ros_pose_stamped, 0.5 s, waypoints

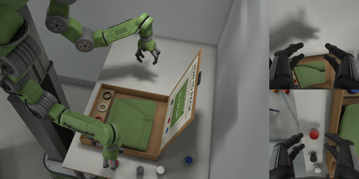R 376 -256 85, 0 0 -100, 1 100 0, 58, tips 18 -37 147, 18 37 147, -18 37 146, -18 -37 147. L 424 308 180, 12 0 -99, 99 -11 12, 59, tips 19 38 147, 18 -37 146, -18 -37 147, -18 37 147. Base. Camera 575 -666 1220, -14 58 -80, 97 23 0
right_pose: {position: {x: 0.3764, y: -0.2564, z: 0.0849}, orientation: {x: 0.004, y: 1.000, z: -0.002, w: 0.000}}
right_gripper: {position: 0.0585}
right_thumb: {thumb_x: 0.0182, thumb_y: -0.0374, thumb_z: 0.1467}
right_index: {index_x: 0.0184, index_y: 0.0371, index_z: 0.1466}
right_middle: {middle_x: -0.0184, middle_y: 0.0373, middle_z: 0.1464}
right_ring: {ring_x: -0.0184, ring_y: -0.0371, ring_z: 0.1466}
left_pose: {position: {x: 0.4237, y: 0.3076, z: 0.1803}, orientation: {x: 0.743, y: 0.667, z: 0.045, w: 0.042}}
left_gripper: {position: 0.0586}
left_thumb: {thumb_x: 0.0187, thumb_y: 0.0375, thumb_z: 0.1466}
left_index: {index_x: 0.0184, index_y: -0.0371, index_z: 0.1464}
left_middle: {middle_x: -0.0184, middle_y: -0.0372, middle_z: 0.1467}
left_ring: {ring_x: -0.0184, ring_y: 0.0375, ring_z: 0.1466}
base: {forward: 0.0000, left: 0.0000, turn_left: 0.000}

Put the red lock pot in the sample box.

right_pose: {position: {x: 0.3767, y: -0.2553, z: 0.0780}, orientation: {x: 0.005, y: 1.000, z: 0.000, w: 0.000}}
right_gripper: {position: 0.0481}
right_thumb: {thumb_x: 0.0182, thumb_y: -0.0323, thumb_z: 0.1467}
right_index: {index_x: 0.0184, index_y: 0.0321, index_z: 0.1466}
right_middle: {middle_x: -0.0184, middle_y: 0.0323, middle_z: 0.1464}
right_ring: {ring_x: -0.0184, ring_y: -0.0321, ring_z: 0.1466}
left_pose: {position: {x: 0.4237, y: 0.3075, z: 0.1806}, orientation: {x: 0.742, y: 0.667, z: 0.045, w: 0.042}}
left_gripper: {position: 0.0582}
left_index: {index_x: 0.0184, index_y: -0.0368, index_z: 0.1464}
left_middle: {middle_x: -0.0184, middle_y: -0.0378, middle_z: 0.1466}
left_ring: {ring_x: -0.0184, ring_y: 0.0371, ring_z: 0.1465}
base: {forward: -0.0001, left: 0.0000, turn_left: 0.000}
